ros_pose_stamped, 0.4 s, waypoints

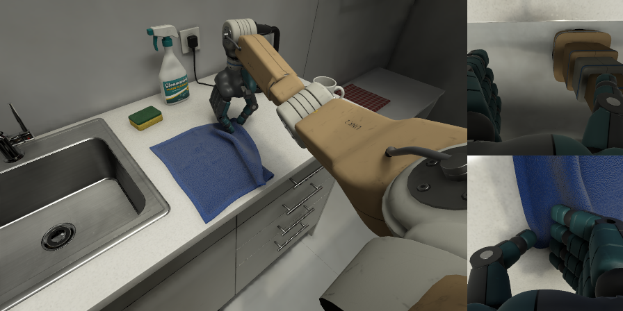R 632 -498 939, 2 6 -100, 39 92 7, 21, tips 0 -28 180, 43 19 183, 14 19 183, -14 19 183, -43 19 183. L 284 338 1037, 0 0 -100, 0 -100 0, 156, tips 0 97 180, 43 -93 183, 14 -93 183, -14 -93 183, -43 -93 183. Camera 86 -52 1433, 56 -46 -68, -63 -77 0
right_pose: {position: {x: 0.6325, y: -0.4977, z: 0.9387}, orientation: {x: 0.202, y: 0.979, z: 0.033, w: 0.002}}
right_gripper: {position: 0.0207}
right_thumb: {thumb_x: 0.0000, thumb_y: -0.0275, thumb_z: 0.1800}
right_index: {index_x: 0.0427, index_y: 0.0190, index_z: 0.1834}
right_middle: {middle_x: 0.0142, middle_y: 0.0190, middle_z: 0.1834}
right_ring: {ring_x: -0.0142, ring_y: 0.0190, ring_z: 0.1834}
right_little: {little_x: -0.0427, little_y: 0.0190, little_z: 0.1834}
left_pose: {position: {x: 0.2840, y: 0.3376, z: 1.0367}, orientation: {x: -1.000, y: 0.000, z: 0.001, w: 0.000}}
left_gripper: {position: 0.1564}
left_thumb: {thumb_x: 0.0000, thumb_y: 0.0966, thumb_z: 0.1802}
left_index: {index_x: 0.0427, index_y: -0.0934, index_z: 0.1834}
left_middle: {middle_x: 0.0142, middle_y: -0.0934, middle_z: 0.1834}
left_ring: {ring_x: -0.0142, ring_y: -0.0934, ring_z: 0.1834}
left_little: {little_x: -0.0427, little_y: -0.0934, little_z: 0.1834}

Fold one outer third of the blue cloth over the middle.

right_pose: {position: {x: 0.6355, y: -0.4883, z: 0.9349}, orientation: {x: 0.201, y: 0.979, z: 0.039, w: 0.001}}
right_gripper: {position: 0.0085}
right_thumb: {thumb_x: 0.0000, thumb_y: -0.0222, thumb_z: 0.1799}
right_index: {index_x: 0.0427, index_y: 0.0110, index_z: 0.1834}
right_middle: {middle_x: 0.0142, middle_y: 0.0110, middle_z: 0.1834}
right_ring: {ring_x: -0.0142, ring_y: 0.0110, ring_z: 0.1834}
right_little: {little_x: -0.0427, little_y: 0.0110, little_z: 0.1834}
left_pose: {position: {x: 0.2841, y: 0.3375, z: 1.0367}, orientation: {x: -1.000, y: 0.000, z: 0.002, w: 0.000}}
